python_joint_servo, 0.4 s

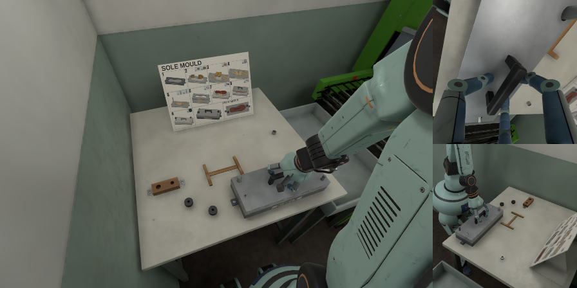R joints 31 7 144 70 14 -97, 310 -146 936, 33 0 -94, 94 -2 33, 46, tips 0 -30 147, 27 16 147, -27 16 146. Torso joints 279. Base. Head -19 50. Camera 45 185 1526, 61 -21 -76, -32 -95 0
arm.servo_j([0.539, 0.124, 2.519, 1.224, 0.246, -1.686])
arm.gripper.move(0.046)
arm.move_thumb(0.000, -0.030, 0.147)
arm.move_index(0.027, 0.016, 0.147)
arm.move_middle(-0.027, 0.016, 0.146)
torso.move(0.279)
base.move(0.000, 0.000, 0.000)
head.move(-0.325, 0.869)

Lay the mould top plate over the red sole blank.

arm.servo_j([0.548, 0.043, 2.512, 0.968, 0.290, -1.427])
arm.gripper.move(0.051)
arm.move_thumb(0.000, -0.036, 0.148)
arm.move_middle(-0.028, 0.016, 0.147)
